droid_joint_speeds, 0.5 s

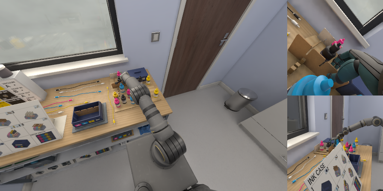R joints -12 65 -7 52 -12 17 24, 735 83 65, 17 -1 -99, 98 -5 17, 19, tips 13 24 105, 20 55 105, 5 55 106. Torso joints 544. Base. Camera 12 134 710, 59 -21 -78, -33 -94 0

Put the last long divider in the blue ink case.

[0.01, 0.01, 0.01, -0.02, 0.00, 0.01, -0.01, 0.77, 0.000, 0.000, 0.000, 0.000, 0.000, 0.000, 0.000, 0.000, 0.000, 0.000, 0.000, 0.000, 0.000]
